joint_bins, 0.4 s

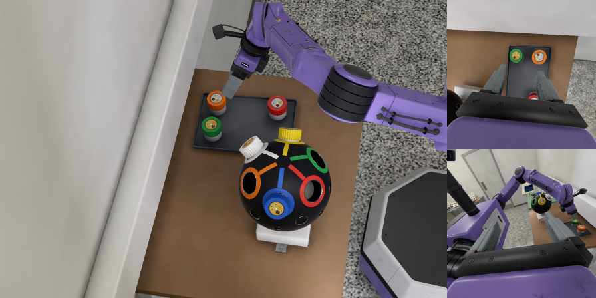R joints 152 91 53 114 23 -91 150, 358 -226 445, -13 98 -13, 99 11 -12, 94. L joints 123 19 52 89 -63 -80 -94, 611 128 170, 40 24 -88, 3 -97 -25, 62. Torso joints 763. Base. Camera 229 1130 1585, 21 -49 -85, -96 -26 -9

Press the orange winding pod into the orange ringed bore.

128 128 128 128 128 128 128 255 95 122 127 103 88 179 139 167 127 128 128 128
